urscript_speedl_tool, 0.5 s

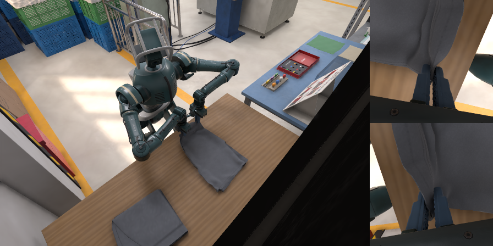R -60 1074 824, 5 100 7, 72 1 -69, 10. L 32 1072 927, -6 100 -7, -72 1 70, 6. Base. Camera 1945, -4 76 65, 100 5 0

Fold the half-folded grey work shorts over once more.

speedl(in_tool([0.009, 0.068, -0.094, -0.08, 0.01, -0.01]), a=5) # right
rq_move(241) # right
speedl(in_tool([0.007, -0.068, -0.093, 0.08, -0.01, 0.01]), a=5) # left
rq_move(244) # left
set_base([0.000, 0.000, 0.000])
